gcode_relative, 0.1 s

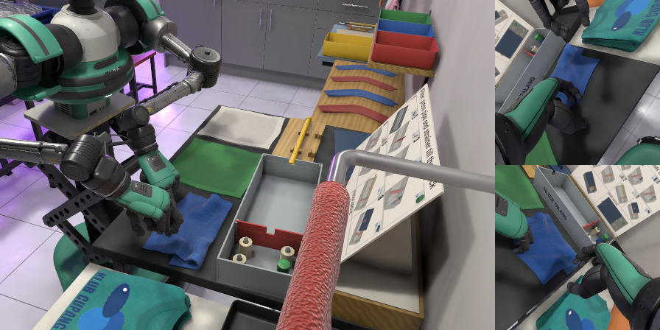R 508 -341 93, -1 1 -100, 82 58 -1, 40, tips 14 19 125, 24 74 125, 7 74 125, -9 40 66, -21 39 60. L 407 -209 20, -9 2 -100, -95 31 10, 40, tips 15 -19 125, 24 -74 125, 6 -74 125, -10 -40 66, -21 -39 59. Base. Camera 909 -796 664, -33 75 -57, 90 43 4

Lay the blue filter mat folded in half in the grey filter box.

T1 G91 G1 X0.0 Y0.0 Z0.0 A0.0 B0.0 C0.0 S39.6
T2 G91 G1 X-6.1 Y-1.0 Z0.2 A0.0 B0.0 C0.0 S39.0
